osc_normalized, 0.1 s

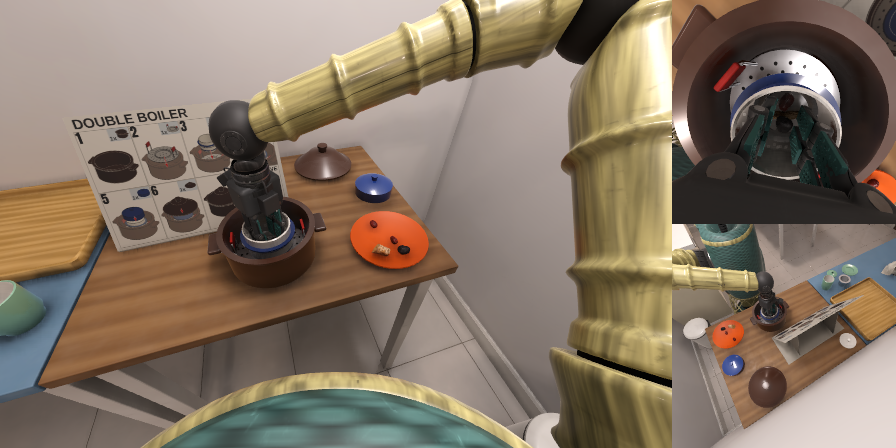R 509 142 70, 0 0 -100, 71 -70 0, 29. Head -1 44. Camera 133 -1 463, 72 -1 -69, -1 -100 0

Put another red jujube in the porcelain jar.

[-0.004, 0.000, 0.105, 0.000, 0.002, -0.013, 0.48, 0.000, 0.000]
